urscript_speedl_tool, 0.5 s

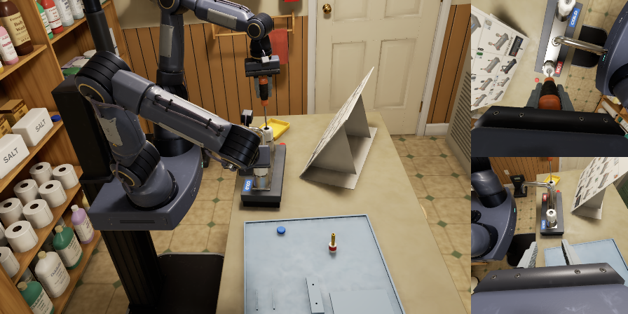R -19 583 811, 6 71 70, 100 0 -9, 48. L 40 574 1198, 0 100 0, -100 0 0, 29. Base. Camera 867, -6 57 82, 100 10 0

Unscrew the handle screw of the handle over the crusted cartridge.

speedl(in_tool([0.000, 0.000, 0.000, 0.00, 0.00, 0.00]), a=5) # right
rq_move(143) # right
speedl(in_tool([-0.004, 0.001, -0.012, 0.00, 0.00, 1.42]), a=5) # left
rq_move(255) # left
set_base([0.000, 0.000, 0.000])
